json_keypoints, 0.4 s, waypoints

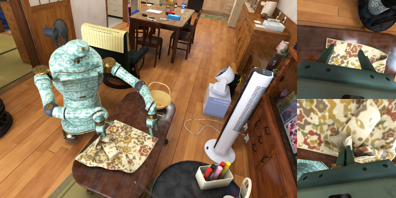R 637 71 572, 7 13 -99, 91 -42 1, 3. L 772 401 617, 30 7 -95, 59 -80 13, 70. Camera 1501 -81 1598, -69 38 -62, 42 90 9
{"right": {"points": [628.0, 55.3, 691.1, 626.3, 75.9, 572.4, 647.0, 66.2, 572.6]}, "left": {"points": [735.8, 392.7, 731.4, 798.6, 365.1, 623.1, 746.0, 436.8, 611.5]}}

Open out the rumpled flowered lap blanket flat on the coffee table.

{"right": {"points": [622.2, 68.4, 651.1, 620.9, 87.4, 532.2, 639.3, 79.5, 532.4]}, "left": {"points": [721.5, 411.9, 696.7, 773.3, 389.2, 581.8, 718.5, 460.1, 578.1]}}
